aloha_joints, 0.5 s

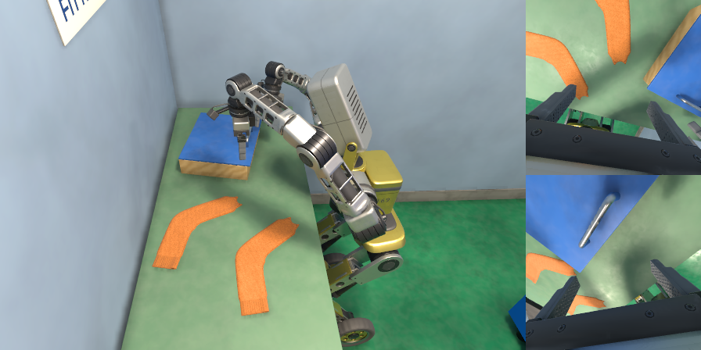R joints 70 97 -28 120 -54 105 -91, 274 -343 979, 18 31 -94, -76 -56 -33, 110. L joints 148 -12 -124 48 -21 103 -131, 399 -60 1093, 0 0 -100, 0 -100 0, 110. Torso joints 228. Base. Camera 453 848 1794, -10 -73 -68, -99 13 1
[2.577, -0.208, -2.166, 0.833, -0.363, 1.800, -2.281, 1.00, 1.218, 1.701, -0.493, 2.102, -0.935, 1.826, -1.589, 1.00, 0.228, 0.000, 0.000, 0.000]

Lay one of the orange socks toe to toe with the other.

[2.576, -0.204, -2.163, 0.842, -0.366, 1.794, -2.278, 1.00, 1.586, 1.435, -0.807, 2.182, -1.073, 1.856, -1.167, 1.00, 0.229, 0.000, 0.000, 0.000]
